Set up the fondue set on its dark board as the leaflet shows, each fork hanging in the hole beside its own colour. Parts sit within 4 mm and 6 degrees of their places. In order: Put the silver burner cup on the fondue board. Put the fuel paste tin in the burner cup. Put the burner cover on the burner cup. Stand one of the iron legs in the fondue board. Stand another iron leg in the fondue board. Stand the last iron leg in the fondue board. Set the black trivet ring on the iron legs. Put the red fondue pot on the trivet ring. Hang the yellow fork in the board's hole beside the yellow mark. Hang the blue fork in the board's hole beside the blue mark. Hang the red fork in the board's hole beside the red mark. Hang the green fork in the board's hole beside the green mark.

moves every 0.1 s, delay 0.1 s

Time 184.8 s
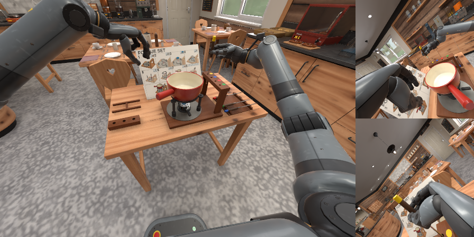C545 R542551411400507493493500600009t517531623i524557624m506557625r486543556e591570302 L463541369523594525437534430026t517475623i525432625m506432624r487460567e387545277

R500534500
R500527500
R500519500
R500514500
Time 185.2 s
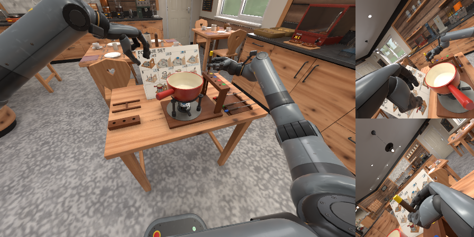C545 R542566411400507493493500600009t517531623i524557624m506557625r486543556e589577301 L463541369523594525437534430026t517475623i525432625m506432624r487460567e388545277

R500510500
R500505500
hold
hold
